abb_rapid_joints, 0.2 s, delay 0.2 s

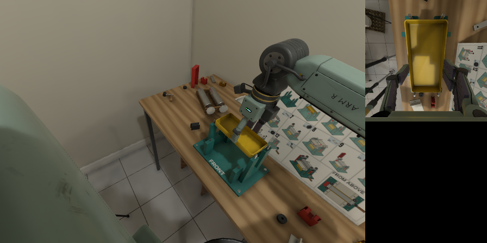R joints 46 106 -70 118 -67 95 2, 608 127 977, 3 7 -100, 96 -27 1, 76. Torso joints 618. Base. Head 41 44. Camera 218 54 1352, 55 47 -69, 65 -76 0
MoveAbsJ [46.5,106.0,-69.6,117.6,-66.5,95.2,1.8], vmax, fine, tool0;
g_MoveTo 76.1;
Set_torso [617.7];
Set_base [0.0,0.0,0.0];
Set_head [40.7,43.5];

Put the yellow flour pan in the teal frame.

MoveAbsJ [44.9,105.3,-74.6,119.0,-69.7,94.2,2.9], vmax, fine, tool0;
g_MoveTo 67.9;
Set_base [-0.1,-0.1,0.0];
